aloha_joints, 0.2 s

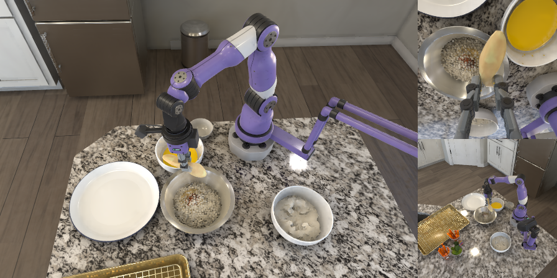R joints 15 8 106 -15 72 58, 270 -41 1064, -8 11 -99, -85 -53 1, 17. Camera 565 250 1688, -50 -37 -79, -64 77 4
[0.264, 0.133, 1.850, -0.269, 1.250, 1.004, 0.20]

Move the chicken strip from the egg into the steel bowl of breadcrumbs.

[0.140, 0.204, 1.808, -0.314, 1.200, 1.147, 0.20]
